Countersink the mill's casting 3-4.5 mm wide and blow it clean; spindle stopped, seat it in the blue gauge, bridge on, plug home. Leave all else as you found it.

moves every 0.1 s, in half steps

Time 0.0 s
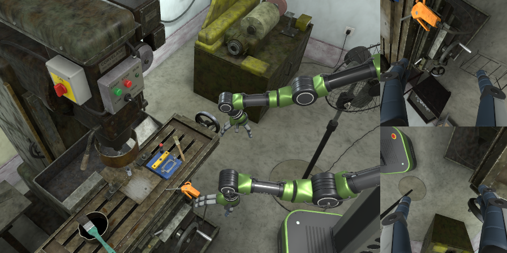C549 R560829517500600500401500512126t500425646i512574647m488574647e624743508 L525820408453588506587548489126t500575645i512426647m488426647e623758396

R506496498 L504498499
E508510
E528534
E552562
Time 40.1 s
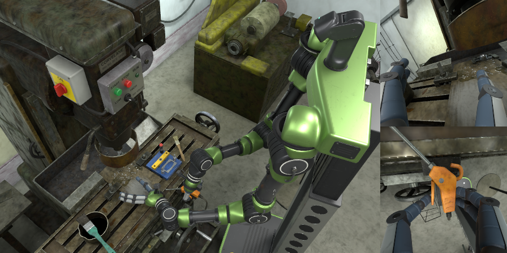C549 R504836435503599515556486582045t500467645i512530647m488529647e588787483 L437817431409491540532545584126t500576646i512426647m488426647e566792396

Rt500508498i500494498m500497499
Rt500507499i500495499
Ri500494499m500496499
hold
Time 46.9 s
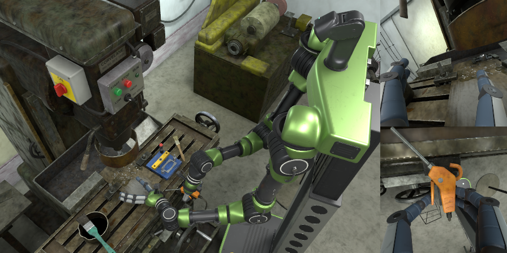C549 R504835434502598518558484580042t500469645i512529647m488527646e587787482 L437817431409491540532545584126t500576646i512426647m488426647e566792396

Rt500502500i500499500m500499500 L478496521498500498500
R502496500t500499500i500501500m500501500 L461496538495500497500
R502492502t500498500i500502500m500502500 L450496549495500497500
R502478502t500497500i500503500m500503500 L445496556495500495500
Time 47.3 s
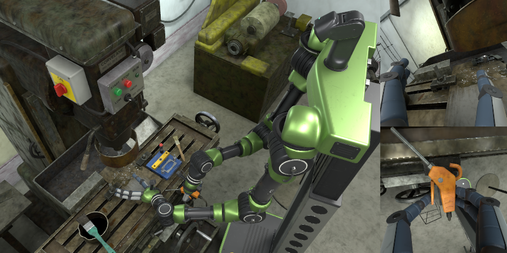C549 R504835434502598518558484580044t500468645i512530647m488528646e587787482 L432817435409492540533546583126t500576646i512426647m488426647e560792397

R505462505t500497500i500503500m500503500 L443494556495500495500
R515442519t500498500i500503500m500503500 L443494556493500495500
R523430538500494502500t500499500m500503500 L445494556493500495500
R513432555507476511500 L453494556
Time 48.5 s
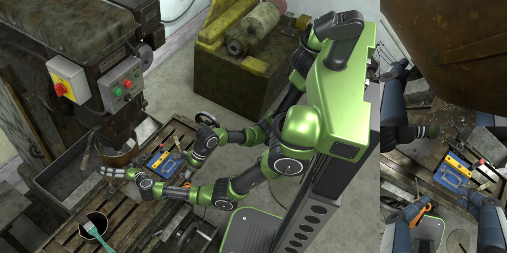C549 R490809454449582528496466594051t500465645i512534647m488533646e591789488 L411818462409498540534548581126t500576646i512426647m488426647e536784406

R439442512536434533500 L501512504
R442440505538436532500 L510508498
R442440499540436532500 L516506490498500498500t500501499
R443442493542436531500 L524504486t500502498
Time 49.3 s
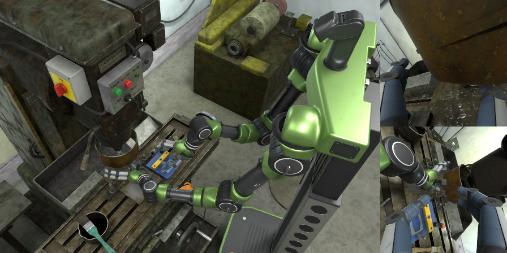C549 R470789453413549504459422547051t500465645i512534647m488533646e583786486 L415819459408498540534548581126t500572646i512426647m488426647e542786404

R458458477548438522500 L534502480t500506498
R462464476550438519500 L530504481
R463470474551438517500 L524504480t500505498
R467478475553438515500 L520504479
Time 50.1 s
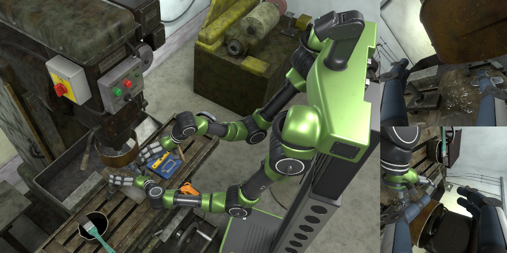C549 R456780443419544461474414456051t500465645i512534647m488533646e569779482 L422819452408498540534547581126t500576645i512426647m488426647e550789401

R482512486556440502500 L539504466t500503499
R487518489557440497500 L558504460
R492522492556440495500 L573504452
R495528497556440493500 L589504449
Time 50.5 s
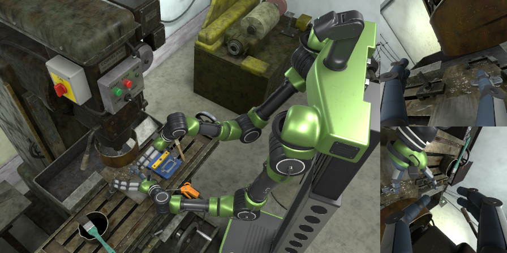C549 R453783440437560451496435424051t500465645i512534647m488533646e562773480 L430819445408498540534547581126t500575646i512426647m488426647e559791398

R498534502554440492500 L599504449
R502540508555440489500 L599504450
R503544514554440486500 L594504456
R506548517554438484500 L575504462
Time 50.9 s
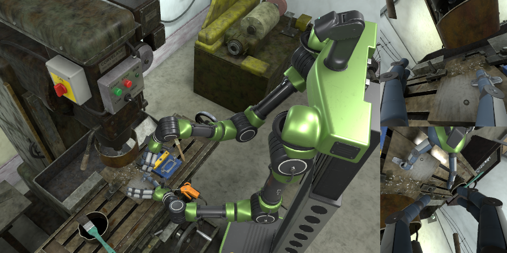C549 R453791441459580456525463411051t500465645i512534647m488533646e557768477 L446819436408498540534547581126t500575646i512426647m488426647e575793396

R509554521551438482500 L557504472
R512558524549438482500 L533504484
R515562527549438481500 L516500490
R517566531549436481500 L500480484t500505497
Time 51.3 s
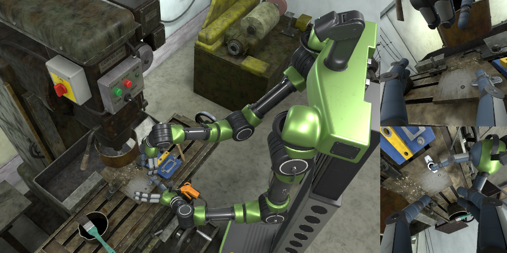C549 R455802445484595472555485418051t500465645i512534647m488533646e553764475 L453819432408498540534547581126t500575646i512426647m488426647e582793396

R520568532546438479500 L488458466496504501500
R517558529537446483500 L472440439498506500500t500502499
R516546523527460485500 L461438421498506500500t500498501
R511526514517476492500 L471456437t500496502
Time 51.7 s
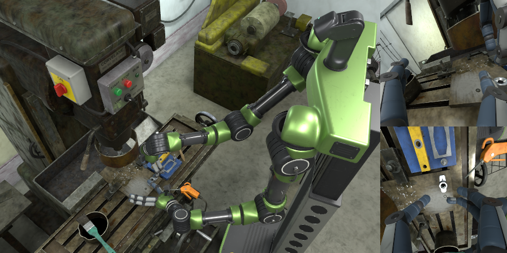C549 R458813451502600494579495439051t500465645i512534647m488533646e552762474 L448811423410499543537548580126t500579644i512426647m488426647e578793396

L486476466
R505500503
hold
hold
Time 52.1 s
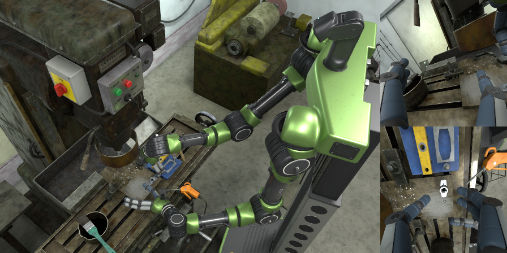C549 R458814451504600498582495442051t500465645i512534647m488533646e552762474 L446808419410499543537549579126t500575645i512426647m488426647e575793396

hold
L502500502
L500500502
L500500502
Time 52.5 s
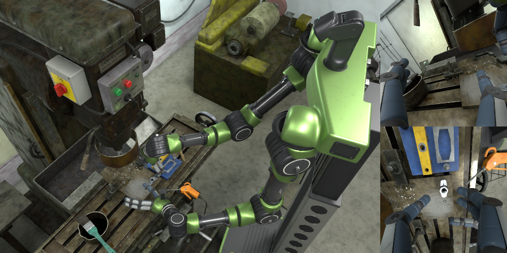C549 R458814452504600497582495442051t500465645i512534647m488533646e552762474 L446809419410499543537549579126t500575645i512426647m488426647e575793396

hold
L503500503
hold
hold
hold
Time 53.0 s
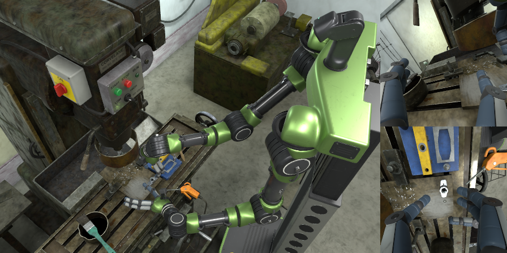C549 R459814452504600497581495442051t500465645i512534647m488533646e552762474 L446809419410499543537549579126t500575645i512426647m488426647e575793396

R499512494500504500500t500505500i500495500m500496500 L496492484502502500500
R497528488500508500500 L488486466
R497548486500508500500i500495500 L476476442502504498500
R497560488500508500500t500505500i500495500m500496500 L468472425502504498500
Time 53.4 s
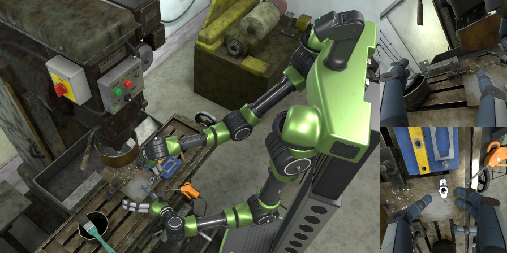C549 R458819450504600497579495439044t500469645i512530647m488530646e550760472 L444807414410499544538548579126t500575645i512426647m488426647e571793395

R499558494m500496500 L464468414503504497500
R502544498t500508498i500494498m500495499 L465468412503504497500
R502528502t500501500i500499500m500498500 L471472427503504497500
R505518503t500507499i500494499m500496500 L479478443502504498500
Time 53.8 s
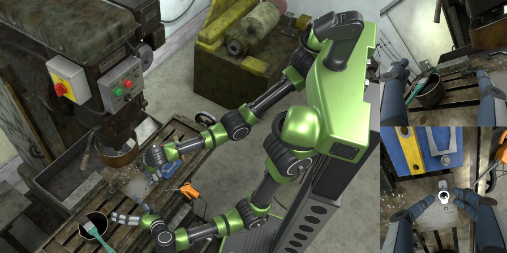C549 R457827449504600497578495438034t500475645i512525646m488526646e548758471 L437803400411499546541546579126t500575645i512426647m488426647e560791390

R505508503t500498501i500501501m500500501 L489486470502502498500
Rt500498501 L497492486
hold
Ri500502500
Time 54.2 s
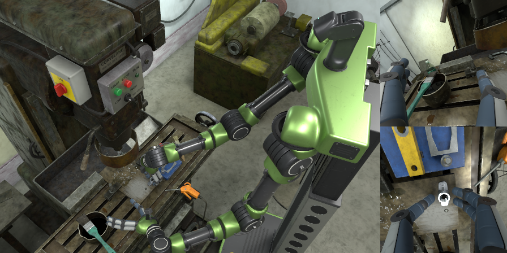C549 R457829449504600497578495438035t500474646i512525647m488526647e548758471 L435801395412500548543544579126t500575645i512426647m488426647e557790388

R502498502
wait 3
R504498501
L504496501
hold
L504496501
L502496502
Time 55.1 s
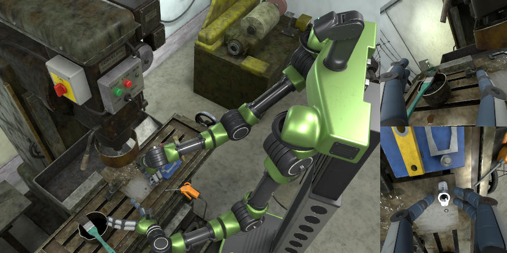C549 R457829449504600497578495438035t500473646i512526646m488526647e548758471 L435800395412500547543544579126t500575645i512426647m488426647e557791388

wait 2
Rt500505500i500495500m500495500
hold
Rt500505500m500495500
Rt500506500i500495500m500495500
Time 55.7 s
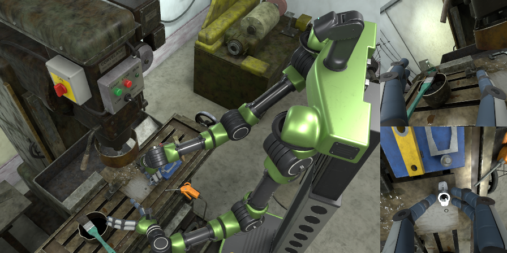C549 R457829449504600497578495438028t500477646i512522646m488522647e548758471 L435800395412500547543544579126t500575645i512426647m488426647e557791388

Rt500505500i500495500m500495500
Rt500505500m500495500
Rt500506500i500495500m500495500
Rt500501500i500500501m500495500
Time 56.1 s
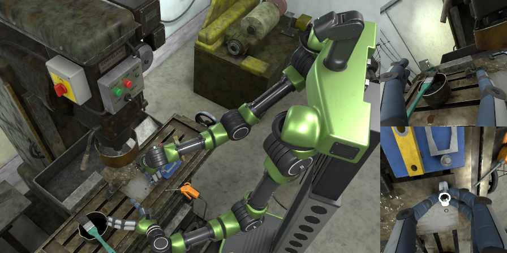C549 R457829449504600497578495438018t500482646i512518647m488517647e548758471 L435800395412500547543544579126t500575645i512426647m488426647e557791388

Rt500503498i500498499m500498499
Rt500508497i500494498m500495498
Rt500513495i500491497m500492497
Rt500510497i500493498m500493498
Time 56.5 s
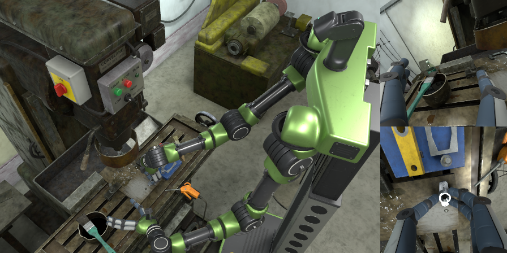C549 R457829449504600497578495438016t500484645i512517647m488516647e548758471 L435800395412500547543544579126t500575645i512426647m488426647e557791388

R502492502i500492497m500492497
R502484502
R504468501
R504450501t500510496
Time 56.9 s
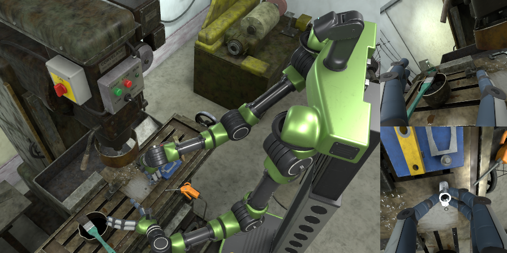C549 R457827449504600497578495438015t500484645i512517646m488516646e549758471 L435800395412500547543544579126t500575645i512426647m488426647e557791388

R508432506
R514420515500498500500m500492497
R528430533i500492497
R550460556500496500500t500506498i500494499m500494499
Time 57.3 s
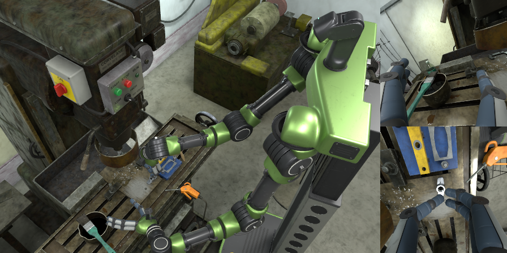C549 R459815451504600497579495438000t500493642i512510644m488509644e552762473 L435800395412500548543544579126t500575645i512426647m488426647e557791388

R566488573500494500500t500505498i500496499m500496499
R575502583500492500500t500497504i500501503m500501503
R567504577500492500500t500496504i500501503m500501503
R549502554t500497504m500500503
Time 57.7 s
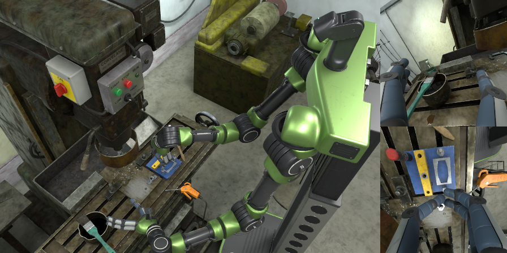C549 R471813464503600497581496442000t500493644i512509646m488508646e564775482 L435800395412500548543544579126t500575645i512426647m488426647e557791388

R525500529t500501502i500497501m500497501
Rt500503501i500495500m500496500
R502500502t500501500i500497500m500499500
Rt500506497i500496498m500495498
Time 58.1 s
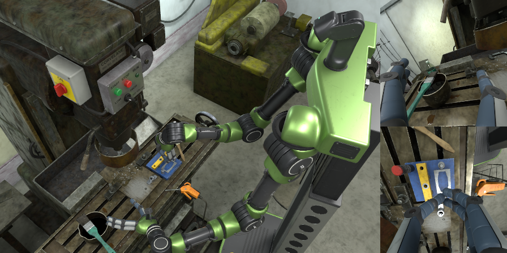C549 R473814467504600497582496442000t500494646i512506647m488506647e567777483 L435800395412500547543544579126t500575645i512426647m488426647e556790388

Rt500510495i500493497m500491496
Rt500513493i500491495m500489495
R497500495500502500500t500506497i500496498m500495498
R486502485500504500500t500490500i500509500m500509500
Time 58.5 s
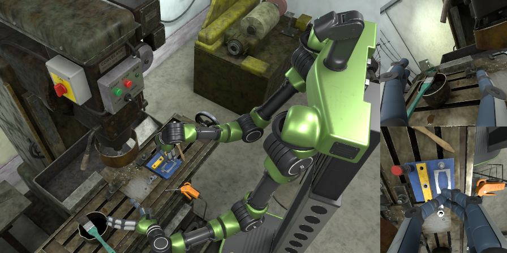C549 R473814467504600497581495442000t500497644i512504645m488503646e566777483 L435800395412500547543544579126t500575645i512426647m488426647e557791388

R473506471500506500500t500478502i500519502m500520501
R462510460500508500500t500478502i500519502m500521501
R456512453500510502500t500483501i500516501m500517501
R454512451500512502500t500492500
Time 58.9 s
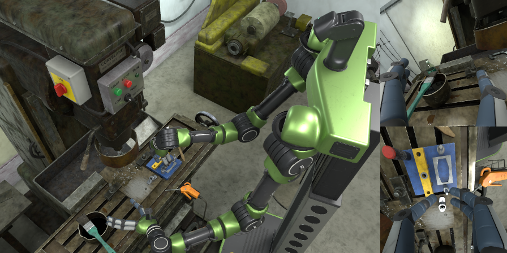C549 R467816461504600497579495438029t500476646i512522647m488522647e560771479 L435800395412500547543544579126t500575645i512426647m488426647e557790388

R454512451500512502500
R454512453498512500500
R464520461498510500500
R476528475
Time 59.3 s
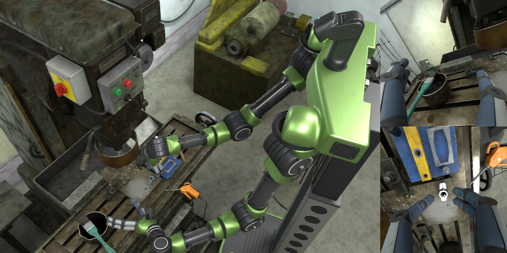C549 R458819453504600497574495433036t500473645i512526647m488526647e550761473 L435800395412500547543544579126t500575645i512426647m488426647e557791388

R489534488
R499534496
R504532499
R504528501
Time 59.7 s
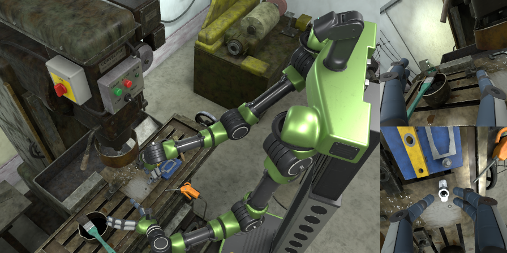C549 R456824451504600497573495432036t500473645i512526647m488526647e548757472 L435800395412500547543544579126t500575645i512426647m488426647e557791388

R502522502
R502518502
R502510502
hold
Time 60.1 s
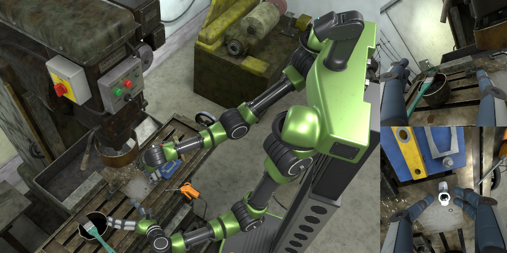C549 R456829451504600497573495432036t500473645i512526647m488526647e547756472 L435800395412500547543544579126t500575645i512426647m488426647e557791388

hold
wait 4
R504496501
hold
hold
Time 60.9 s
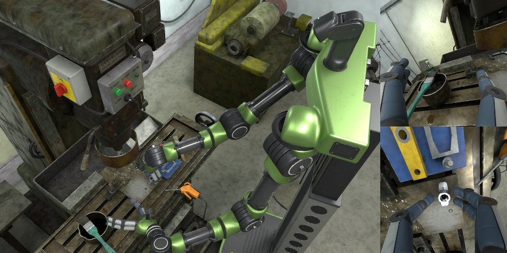C549 R457829451503600497573495432036t500473645i512526647m488526647e547757472 L435800395412500547543544579126t500575645i512426647m488426647e557791388

R504498501
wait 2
Rt500505500i500495500m500494500
hold
Ri500495500
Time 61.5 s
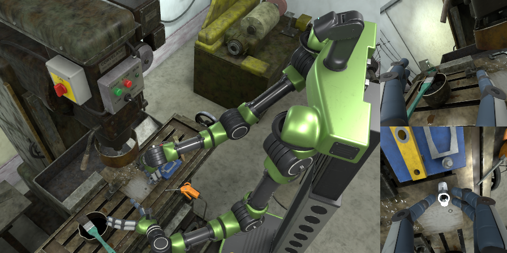C549 R457829451503600497573495432028t500477645i512522647m488522647e547757472 L435800395412500547543544579126t500575645i512426647m488426647e557791388

Rt500505500i500495500m500494500
Rt500505500i500495500m500494500
Rt500505500i500495500m500494500
Rt500505500i500495500m500494500
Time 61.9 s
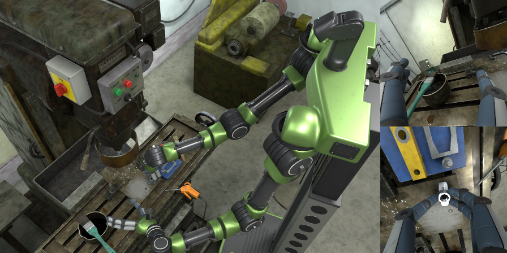C549 R457829451503600497573495432019t500481646i512517647m488517647e547757472 L435800395412500547543544579126t500575645i512426647m488426647e557791388

Rt500499500i500495500m500499499
Rt500501500i500499500m500498499
Rt500506497i500496498m500494497
Rt500511496i500495498m500492498
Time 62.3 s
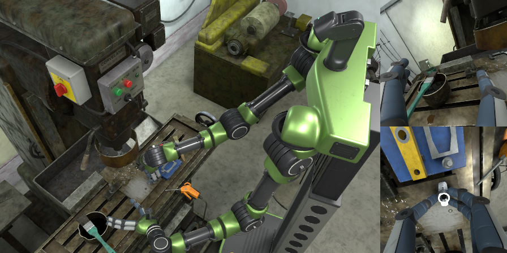C549 R457829451503600497573495432017t500482645i512516647m488515646e547757472 L435800395412500547543544579126t500575645i512426647m488426647e557791388

hold
R504494501i500494498
R504486501m500492497
R505472503
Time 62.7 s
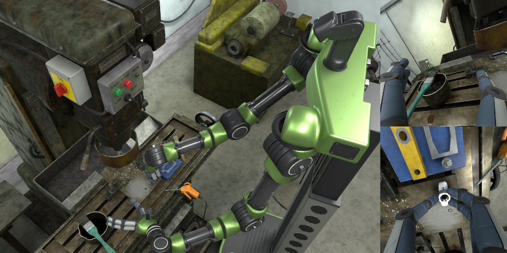C549 R457828451503600497573495432015t500483645i512516647m488515647e548757472 L435800395412500547543544579126t500575645i512426647m488426647e557791388

R505454503
R505436505
R512422509
R526426523500496500500
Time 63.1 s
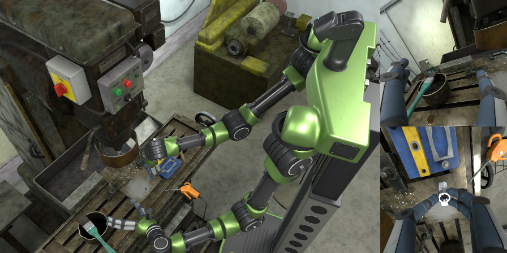C549 R458817452503600497573495432015t500483645i512516647m488515647e549759473 L435800395412500548543544579126t500575645i512426647m488426647e557791388

R547452545500490500500i500493497
R565480567500486500500t500510497i500492497m500491497
R576498579500484500500t500511496i500491497m500490497
R575504575500484500500t500512496i500491497m500490496
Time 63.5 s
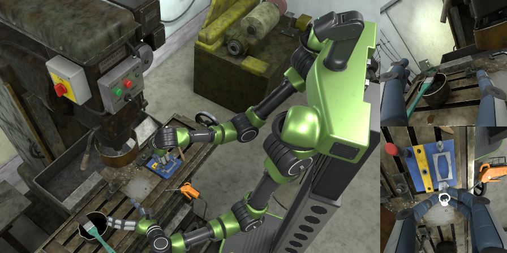C549 R467813461503600497578496438015t500483645i512515646m488515647e560771479 L435800395412500548543544579126t500575645i512426647m488426647e557791388

R563504561502488500500
R545502543502492500500
R524500523t500510496i500492497
R510500510500498498500t500508498i500494498m500493498
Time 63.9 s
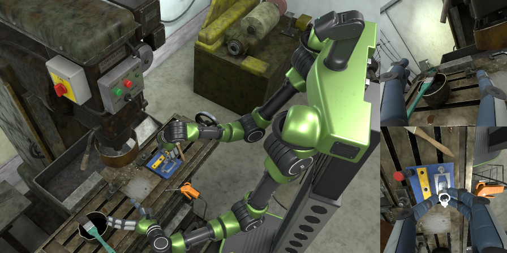C549 R475813469503600498582496442015t500483645i512515646m488515647e569779484 L435800395412500548543544579126t500575645i512426647m488426647e557790388

hold
hold
Rt500508497
R502502502498500502500
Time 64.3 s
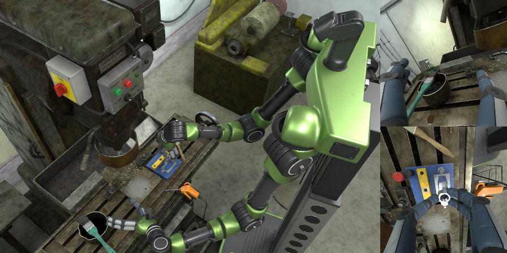C549 R476814470504600497582495443015t500483645i512515646m488515647e569779485 L435800395412500547543544579126t500575645i512426647m488426647e557790388

R502512500495500505500
R500528500491500506500
R502544502488500509500
R503552503488500509500
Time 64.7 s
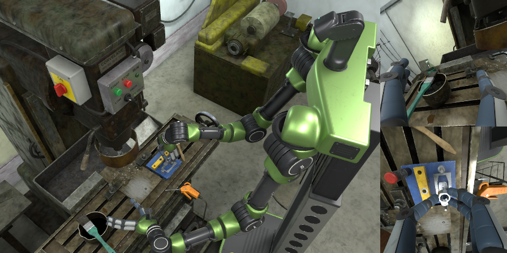C549 R475818469500600493582496443015t500483645i512515646m488515647e571780486 L435800395412500547543544579126t500575645i512426647m488426647e557790388

R505550503490500509500
R505538503493500506500
R504524501
R502514502
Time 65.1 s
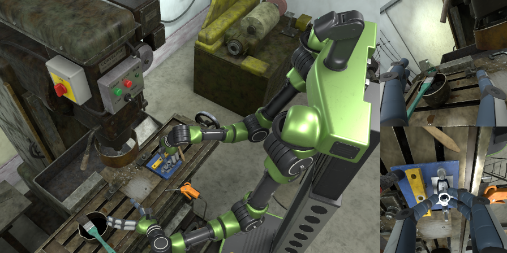C549 R475826470497599488582496443015t500483645i512515646m488515647e575782488 L435800395412500547543544579126t500575645i512426647m488426647e557790388

R503506503
R505502505
hold
R505500503503500497500
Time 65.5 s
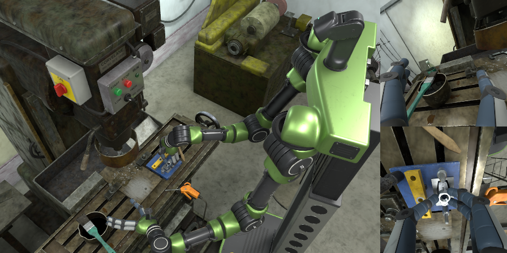C549 R476827470497599488582496443015t500483645i512515646m488515647e575783488 L435800395412500547543544579126t500575645i512426647m488426647e557790388

R502502500511500493500
R500504498514500491500
R499506496512500491500
R500506498
